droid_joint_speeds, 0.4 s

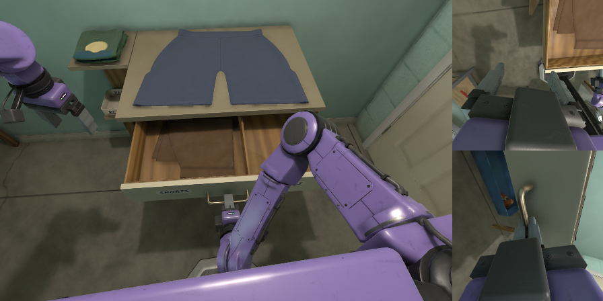R joints 80 -3 35 116 -116 -131 110, 353 -50 711, 87 -6 -48, 48 -3 88, 10. L joints 150 21 3 96 -6 -66 4, 520 331 962, 0 0 -100, -34 -94 0, 94. Torso joints 698. Base. Head -8 58. Camera 113 -9 1400, 53 -7 -85, -14 -99 0

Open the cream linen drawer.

[0.18, 0.04, -0.04, -0.15, -0.25, 0.50, -0.31, 1.00, 0.01, 0.00, -0.01, 0.01, 0.00, 0.00, 0.00, 0.00, 0.003, 0.000, 0.000, 0.000, 0.00, 0.00]
